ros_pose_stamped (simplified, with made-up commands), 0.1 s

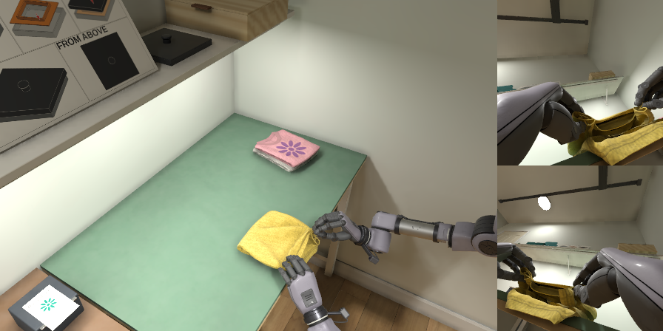R 542 -70 36, 74 65 -16, 21 0 98, 0, tips 16 48 121, 21 58 126, 5 57 125, -11 51 122, -29 52 109. L 555 73 40, 80 -58 -16, -20 0 -98, 0, tips 14 -45 122, 21 -59 126, 5 -60 126, -11 -52 122, -29 -53 109. Base. Camera 290 749 938, 41 -67 -61, -85 -53 1
right_pose: {position: {x: 0.5423, y: -0.0705, z: 0.0361}, orientation: {x: 0.361, y: 0.671, z: 0.606, w: 0.227}}
right_gripper: {position: 0.0000}
right_thumb: {thumb_x: 0.0157, thumb_y: 0.0475, thumb_z: 0.1214}
right_index: {index_x: 0.0214, index_y: 0.0584, index_z: 0.1259}
right_middle: {middle_x: 0.0050, middle_y: 0.0566, middle_z: 0.1251}
right_ring: {ring_x: -0.0111, ring_y: 0.0506, ring_z: 0.1216}
right_little: {little_x: -0.0290, little_y: 0.0517, little_z: 0.1093}
left_pose: {position: {x: 0.5554, y: 0.0730, z: 0.0400}, orientation: {x: -0.387, y: 0.657, z: -0.593, w: 0.257}}
left_gripper: {position: 0.0000}
left_thumb: {thumb_x: 0.0138, thumb_y: -0.0451, thumb_z: 0.1217}
left_index: {index_x: 0.0215, index_y: -0.0587, index_z: 0.1256}
left_middle: {middle_x: 0.0050, middle_y: -0.0595, middle_z: 0.1256}
left_ring: {ring_x: -0.0112, ring_y: -0.0523, ring_z: 0.1221}
left_little: {little_x: -0.0294, little_y: -0.0533, little_z: 0.1091}
base: {forward: 0.0000, left: 0.0000, turn_left: 0.000}

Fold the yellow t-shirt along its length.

right_pose: {position: {x: 0.5438, y: -0.0711, z: 0.0391}, orientation: {x: 0.362, y: 0.671, z: 0.607, w: 0.225}}
right_thumb: {thumb_x: 0.0189, thumb_y: 0.0673, thumb_z: 0.1113}
right_index: {index_x: 0.0204, index_y: 0.0406, index_z: 0.1188}
right_middle: {middle_x: 0.0050, middle_y: 0.0494, middle_z: 0.1219}
right_ring: {ring_x: -0.0112, ring_y: 0.0505, ring_z: 0.1216}
right_little: {little_x: -0.0292, little_y: 0.0516, little_z: 0.1093}
left_pose: {position: {x: 0.5564, y: 0.0727, z: 0.0420}, orientation: {x: -0.388, y: 0.659, z: -0.593, w: 0.254}}
left_thumb: {thumb_x: 0.0180, thumb_y: -0.0658, thumb_z: 0.1116}
left_index: {index_x: 0.0205, index_y: -0.0425, index_z: 0.1188}
left_middle: {middle_x: 0.0050, middle_y: -0.0498, middle_z: 0.1213}
left_ring: {ring_x: -0.0114, ring_y: -0.0529, ring_z: 0.1220}
left_little: {little_x: -0.0297, little_y: -0.0537, little_z: 0.1091}
